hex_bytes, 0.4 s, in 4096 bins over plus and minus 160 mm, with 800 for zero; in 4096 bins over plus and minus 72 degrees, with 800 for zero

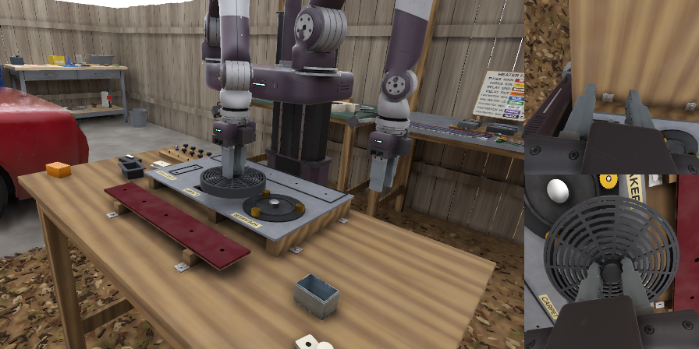R -57 283 775, -1 100 0, -70 -1 -72, 26. L 291 279 729, 0 100 0, -73 0 -69, 38. Base. Camera 413, 2 35 94, 100 -5 0

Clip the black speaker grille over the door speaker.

BD562C8358017FE68BFFF800800800800800800977800800800
